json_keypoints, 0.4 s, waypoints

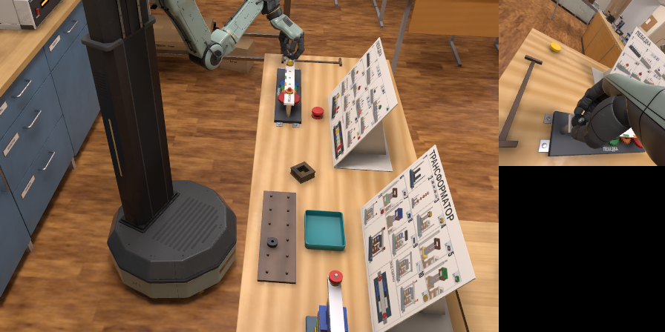R 301 499 99, 0 1 -100, 100 0 0, 19, tips 19 36 149, 30 75 150, 8 73 149, -13 52 68. Base. Camera 983 -1143 1053, -35 66 -66, 88 48 2
{"arm": {"points": [300.2, 498.4, 219.3, 281.3, 499.0, 99.2, 319.8, 498.9, 99.3], "thumb": [19.0, 36.5, 148.6], "index": [30.4, 75.2, 150.1], "middle": [8.1, 73.0, 149.2], "ring": [-13.4, 52.1, 67.7]}, "base": [0.0, 0.0, 0.000]}

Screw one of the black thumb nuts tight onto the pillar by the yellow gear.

{"arm": {"points": [301.1, 499.3, 221.1, 281.2, 499.5, 101.0, 321.8, 499.4, 101.2], "thumb": [19.4, 35.8, 148.7], "index": [30.5, 76.3, 150.1], "middle": [7.9, 74.1, 149.3], "ring": [-13.4, 52.2, 67.7]}}
